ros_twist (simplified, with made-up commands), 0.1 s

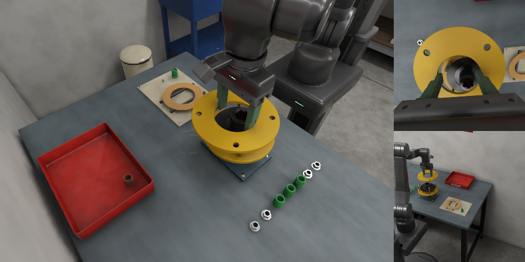R 549 77 209, 0 0 -100, -1 -100 0, 69. Base. Camera 843 299 581, -41 -49 -77, -76 65 -1

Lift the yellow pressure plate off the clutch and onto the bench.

twist: {linear: {x: 0.210, y: 0.085, z: -0.012}, angular: {x: 0.00, y: 0.00, z: 0.00}}
gripper: {position: 0.085}
cmd_vel: {linear: {x: 0.000, y: 0.000}, angular: {z: 0.00}}
